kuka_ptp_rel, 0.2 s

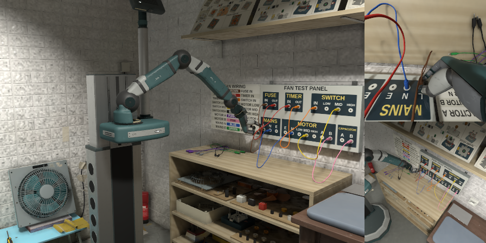R joints -71 48 86 5 -157, 325 680 162, 53 81 -24, -35 -5 -94, 7, tips 15 31 125, 16 63 126, 7 44 67. Torso joints 660. Base. Camera 1437 -798 457, -76 63 -14, 64 77 -1

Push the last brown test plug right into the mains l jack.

PTP_REL {A1 0.23, A2 0.01, A3 0.32, A4 -0.33, A5 -0.18}
GRIP(0.0)
SET_thumb({thumb_x 0.0, thumb_y 6.1, thumb_z -0.3})
SET_index({index_x 0.0, index_y -4.2, index_z 0.0})
SET_middle({middle_x -0.5, middle_y -0.2, middle_z 4.6})
